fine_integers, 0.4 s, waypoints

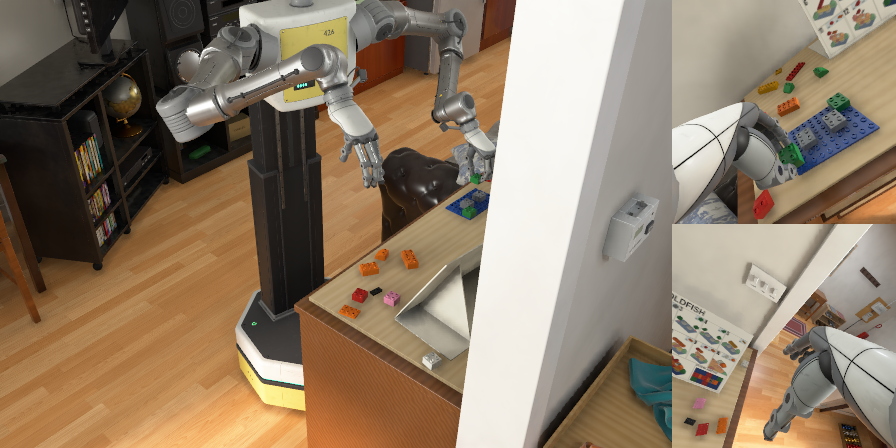R 660 -200 457, 0 0 -100, 100 0 0, 104, tips 9 -10 133, 25 112 135, 7 113 135, -11 113 131. L 361 456 77, -1 -1 -100, -97 -23 1, 25, tips 15 -30 134, 25 -72 135, 7 -72 135, -11 -46 60. Base. Camera 1718 -911 1187, -70 43 -57, 53 85 -2
65963,-19971,45666,-22199,-22213,37,10370,876,-996,13308,2488,11224,13492,651,11267,13535,-1137,11307,13135,36142,45552,7728,24511,-19416,61,2543,1525,-3024,13383,2497,-7175,13501,661,-7198,13481,-1066,-4617,6044,0,0,0

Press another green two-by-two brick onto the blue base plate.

65959,-19988,45666,-22203,-22215,29,10370,877,-993,13308,2491,11221,13493,654,11266,13535,-1140,11305,13136,36175,45545,6831,24538,-19453,39,1048,1824,-6323,12083,2300,-5465,12910,602,-5494,12799,-1062,-4539,6103,-4,3,3
